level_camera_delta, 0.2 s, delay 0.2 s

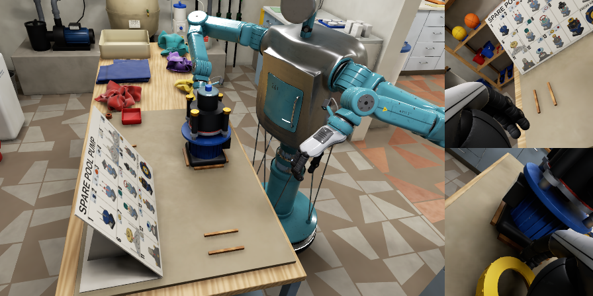R -34 684 1101, 1 100 0, -2 0 -100, 76, tips 15 1 125, 24 92 125, 7 93 125. L 260 521 624, 0 100 0, 83 0 55, 31, tips 15 -24 124, 24 -70 126, 6 -70 125. Base. Camera 735, 4 59 81, 100 -7 0

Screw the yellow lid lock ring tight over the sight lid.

R460402523500500500485t501527499i499486500m500488499 L500500500t500500500i500500500m500501500 B500500500
